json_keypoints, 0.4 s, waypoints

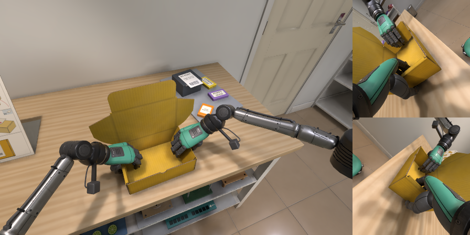R 528 -118 25, 17 8 -98, -5 100 8, 34, tips 15 30 124, 21 80 125, 4 78 126, -13 76 122, -28 71 109. L 537 102 18, 15 0 -99, -7 100 -1, 38, tips 15 -20 124, 21 -74 125, 4 -73 125, -13 -74 121, -27 -76 109. Base. Camera 183 72 614, 64 -27 -72, -35 -94 3
{"right": {"points": [507.0, -127.8, 143.1, 529.2, -144.8, 23.3, 526.4, -90.8, 27.4], "thumb": [15.4, 29.9, 124.3], "index": [20.8, 79.8, 125.5], "middle": [4.1, 78.4, 125.6], "ring": [-12.6, 75.9, 121.7], "little": [-28.0, 70.7, 109.3]}, "left": {"points": [519.5, 101.4, 137.1, 535.1, 130.7, 18.2, 539.1, 73.0, 18.5], "thumb": [15.1, -20.5, 124.1], "index": [20.8, -73.7, 125.2], "middle": [3.8, -73.1, 125.2], "ring": [-12.6, -73.5, 121.5], "little": [-27.5, -75.5, 109.1]}, "base": [0.0, 0.0, 0.000]}

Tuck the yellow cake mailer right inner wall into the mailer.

{"right": {"points": [511.8, -146.4, 137.7, 531.7, -146.2, 16.9, 528.6, -98.1, 26.4], "thumb": [15.0, 34.5, 124.3], "index": [21.1, 78.3, 125.4], "middle": [4.2, 77.0, 125.3], "ring": [-12.6, 74.6, 121.6], "little": [-27.7, 70.3, 108.6]}, "left": {"points": [518.7, 104.1, 120.8, 533.5, 130.2, 2.7, 536.2, 87.6, 1.3], "thumb": [15.4, -20.6, 124.2], "index": [22.8, -62.6, 124.2], "middle": [3.9, -73.5, 125.2], "ring": [-12.6, -73.9, 121.4], "little": [-27.9, -75.1, 109.1]}}
